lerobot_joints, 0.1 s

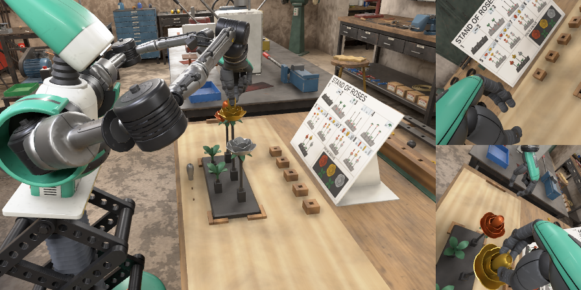R joints 123 33 -87 91 118 -69 -16, 497 7 293, 0 -1 -100, 25 97 -1, 15, tips 14 32 124, 25 63 125, 6 61 125, -10 40 61, -21 40 55. L joints 133 75 -109 102 99 -63 3, 550 319 217, 0 0 -100, -91 41 0, 30, tips 15 -24 124, 23 -69 125, 6 -69 125, -10 -40 66, -21 -39 60. Torso joints 190. Base. Camera 360 -895 598, 9 89 -44, 99 -12 -4
{"right_j1.pos": 122.9, "right_j2.pos": 33.3, "right_j3.pos": -87.2, "right_j4.pos": 91.2, "right_j5.pos": 118.3, "right_j6.pos": -68.8, "right_j7.pos": -15.7, "right_grip.pos": 15, "right_thumb_x.pos": 14.5, "right_thumb_y.pos": 32.4, "right_thumb_z.pos": 124.0, "right_index_x.pos": 24.6, "right_index_y.pos": 63.0, "right_index_z.pos": 125.2, "right_middle_x.pos": 5.6, "right_middle_y.pos": 61.1, "right_middle_z.pos": 124.8, "right_ring_x.pos": -9.7, "right_ring_y.pos": 40.0, "right_ring_z.pos": 61.3, "right_little_x.pos": -20.7, "right_little_y.pos": 39.9, "right_little_z.pos": 55.2, "left_j1.pos": 133.5, "left_j2.pos": 74.6, "left_j3.pos": -109.5, "left_j4.pos": 101.9, "left_j5.pos": 98.8, "left_j6.pos": -62.6, "left_j7.pos": 3.1, "left_grip.pos": 32, "left_thumb_x.pos": 15.3, "left_thumb_y.pos": -24.0, "left_thumb_z.pos": 124.1, "left_index_x.pos": 23.1, "left_index_y.pos": -69.4, "left_index_z.pos": 125.3, "left_middle_x.pos": 6.2, "left_middle_y.pos": -69.3, "left_middle_z.pos": 124.8, "left_ring_x.pos": -9.8, "left_ring_y.pos": -40.0, "left_ring_z.pos": 65.8, "left_little_x.pos": -21.1, "left_little_y.pos": -38.8, "left_little_z.pos": 59.7, "t1.pos": 189.6, "forward.pos": 0.0, "left.pos": 0.0, "turn_left.pos": 0.0}

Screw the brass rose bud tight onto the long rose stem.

{"right_j1.pos": 132.5, "right_j2.pos": 35.0, "right_j3.pos": -95.4, "right_j4.pos": 101.1, "right_j5.pos": 104.9, "right_j6.pos": -62.6, "right_j7.pos": 20.6, "right_grip.pos": 0, "right_thumb_x.pos": 17.5, "right_thumb_y.pos": 50.4, "right_thumb_z.pos": 118.0, "right_index_x.pos": 22.1, "right_index_y.pos": 53.2, "right_index_z.pos": 122.2, "right_middle_x.pos": 5.6, "right_middle_y.pos": 53.1, "right_middle_z.pos": 121.8, "right_ring_x.pos": -9.7, "right_ring_y.pos": 40.0, "right_ring_z.pos": 58.3, "right_little_x.pos": -20.9, "right_little_y.pos": 39.6, "right_little_z.pos": 54.0, "left_j1.pos": 133.4, "left_j2.pos": 74.5, "left_j3.pos": -109.5, "left_j4.pos": 101.8, "left_j5.pos": 98.8, "left_j6.pos": -62.7, "left_j7.pos": 3.0, "left_grip.pos": 32, "left_thumb_x.pos": 15.2, "left_thumb_y.pos": -24.1, "left_thumb_z.pos": 124.0, "left_index_x.pos": 23.0, "left_index_y.pos": -68.7, "left_index_z.pos": 124.7, "left_middle_x.pos": 6.2, "left_middle_y.pos": -69.4, "left_middle_z.pos": 124.8, "left_ring_x.pos": -9.8, "left_ring_y.pos": -40.1, "left_ring_z.pos": 66.0, "left_little_x.pos": -20.8, "left_little_y.pos": -38.8, "left_little_z.pos": 59.7, "t1.pos": 188.6, "forward.pos": -0.2, "left.pos": 0.0, "turn_left.pos": 0.0}
